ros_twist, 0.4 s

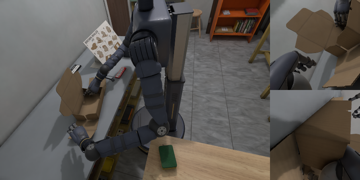R 516 10 787, 80 -2 -60, -4 100 -9, 0, tips 15 34 122, 17 47 123, 4 45 123, -12 47 122, -28 88 110. L 466 380 851, 61 -20 -76, -39 76 -52, 84, tips 15 3 125, 21 -95 127, 4 -97 125, -13 -95 121, -28 -87 109. Base. Camera 54 734 1583, 10 -67 -73, -99 -2 -12

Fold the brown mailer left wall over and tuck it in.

right_twist: {linear: {x: 0.000, y: 0.000, z: 0.000}, angular: {x: 0.00, y: 0.00, z: 0.00}}
right_gripper: {position: 0.000}
right_thumb: {thumb_x: 0.000, thumb_y: 0.000, thumb_z: 0.000}
right_index: {index_x: 0.000, index_y: 0.000, index_z: 0.000}
right_middle: {middle_x: 0.000, middle_y: 0.000, middle_z: 0.000}
right_ring: {ring_x: 0.000, ring_y: 0.000, ring_z: 0.000}
right_little: {little_x: 0.000, little_y: 0.000, little_z: 0.000}
left_twist: {linear: {x: -0.013, y: 0.030, z: -0.111}, angular: {x: -0.36, y: -0.31, z: 0.24}}
left_gripper: {position: 0.079}
left_thumb: {thumb_x: 0.000, thumb_y: -0.013, thumb_z: 0.000}
left_index: {index_x: -0.001, index_y: -0.012, index_z: -0.001}
left_middle: {middle_x: 0.000, middle_y: 0.016, middle_z: 0.000}
left_ring: {ring_x: 0.000, ring_y: 0.020, ring_z: 0.000}
left_little: {little_x: 0.000, little_y: 0.011, little_z: 0.000}
cmd_vel: {linear: {x: 0.000, y: 0.000}, angular: {z: 0.000}}
